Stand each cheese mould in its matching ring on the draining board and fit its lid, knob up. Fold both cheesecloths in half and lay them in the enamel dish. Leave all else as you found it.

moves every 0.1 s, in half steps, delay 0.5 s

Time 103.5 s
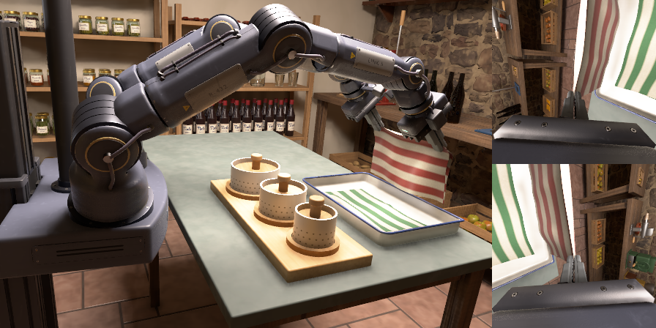C518 R617559470564573523569432525002e509502423 L599559520564574523431568474002e484500512

hold
hold
R498514499 L498514499
R498532499 L498532499
R496550499 L496550499
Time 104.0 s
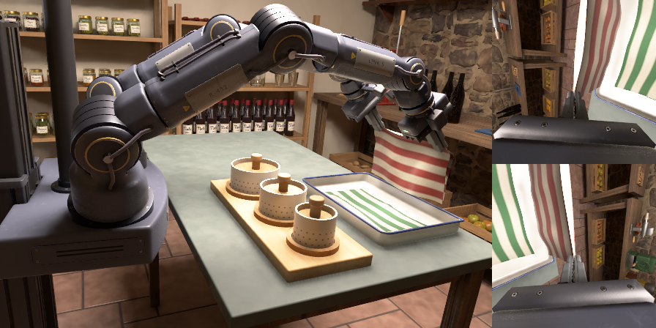C518 R617559469564573523569432525002e509502423 L599559520564574523431568474002e484501511

R491558496499500502500 L490558498499500502500
R476556490498500506500 L477556493498500506500
R462552487497500507500 L462552487497500507500
R453544483496500509500 L453546483496500509500
R449542482496500511500 L449542482496500509500
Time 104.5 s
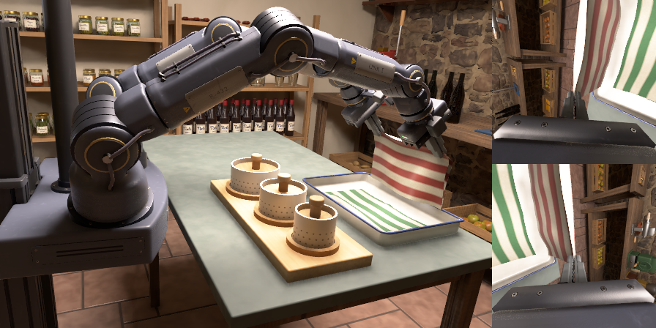C518 R618564469564573523569432525002e510503423 L599564519564574523431568474002e485502511

R450540480496500511500 L449540482496500511500
R449542482496500511500 L449542482496500511500
R451542483496500511500 L449544482496500511500
R453544483496500511500 L453542483496500511500
R453548483495500513500 L455546484494500515500
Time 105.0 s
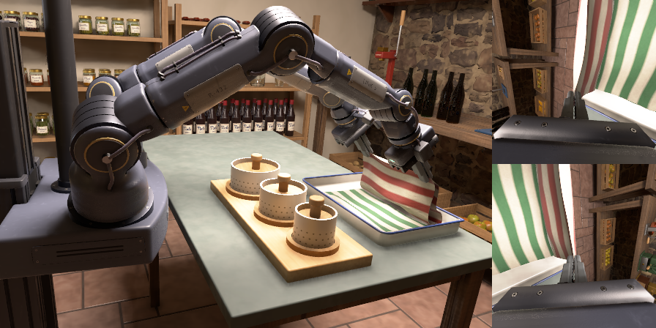C518 R609578466559578522573437527002e510502422 L591578516559578522427563472002e485501509

R457548485494500515500 L457548485494500515500
R458548486494500515500 L458550487494500515500
R460544486495500513500 L460546486495500513500
R470532490496500509500 L468534489496500509500
R481520493498500506516 L479520494498500506516
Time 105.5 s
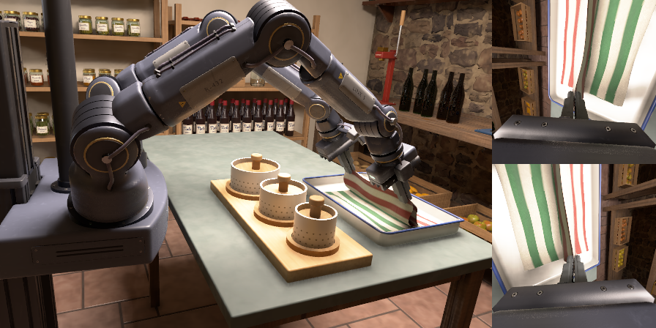C518 R598589462552584519578445529002e508499420 L579589512551584519422555470002e482498508

R489510496 L489510496
hold
hold
hold
hold
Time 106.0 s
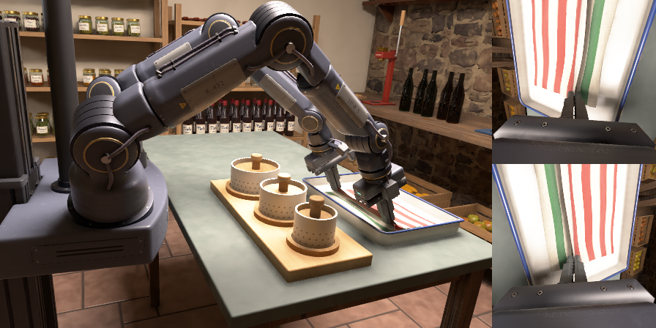C518 R588602458541590515584456531002e509501419 L569602508541590515416543468002e484500508

hold
R497498501
hold
L497498501
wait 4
R498498499 L500498500
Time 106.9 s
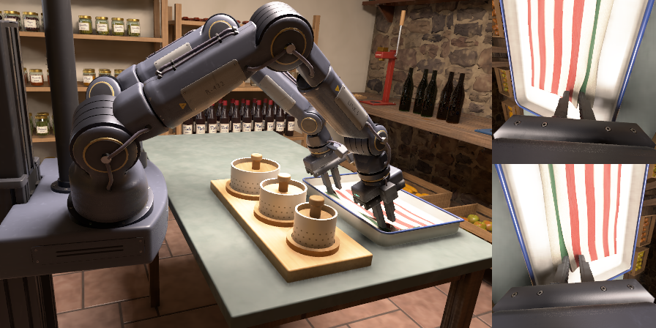C518 R587603457540590515585457531018e509501419 L568603508540591514415542468018e484500508

hold
L498498499
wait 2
R492482499 L490482498
R484464496 L483464495
R475446492 L477446493
R471434491 L473436492
R469422492 L469422492
R462414492499500502540 L461414491500500500540
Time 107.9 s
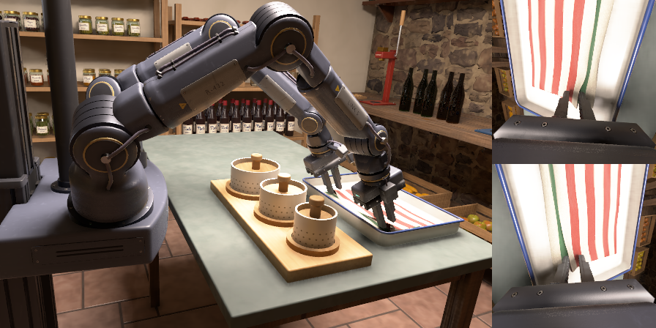C518 R587603457540590515585457531018e509501419 L568603508540591514415542468018e484500508

R444412489499500502540 L442414488499500502540
R427414484500500500540 L427416484499500502540
R425434483500500500540 L425432483500500500540
R434456487500500500540 L434456487502500501540
R452476490500500500538 L454476490502500501536
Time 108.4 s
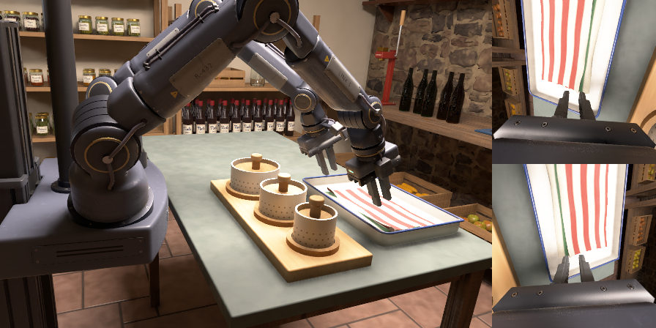C518 R580586455541590515585457531018e501490415 L561586506540590514415543468018e476489509

R470488495 L470488495500500500500
R484496496 L484496498
hold
R498498499
hold
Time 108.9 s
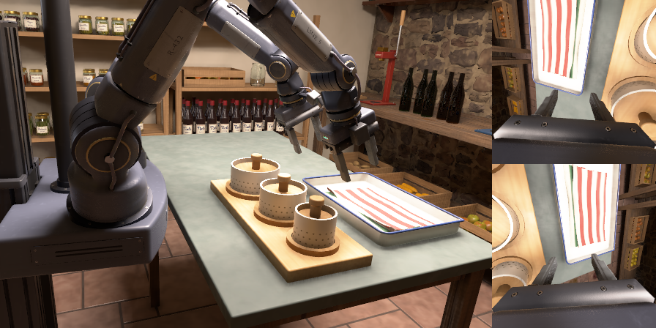C518 R563569451541590515585457531074e484475407 L544569502540591515415542468069e458474511

hold
hold
hold
hold
hold
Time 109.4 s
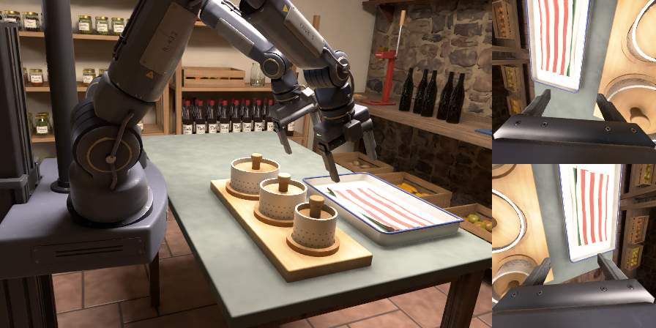C518 R560568450540590515585457531090e480473406 L542568501540591515415542468090e455472511

hold
hold
hold
hold
hold
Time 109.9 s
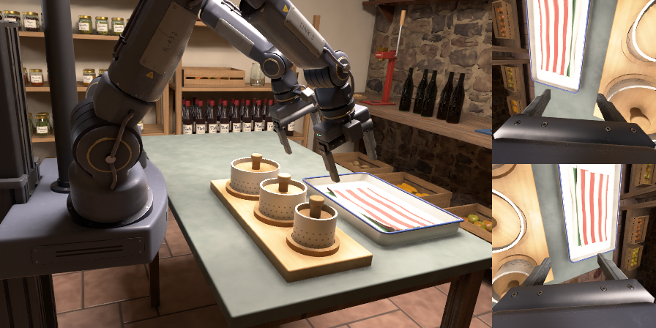C518 R560568450540590515585457531090e480473406 L542568501540591515415542468090e455472511

hold
hold
hold
hold
hold
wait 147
done
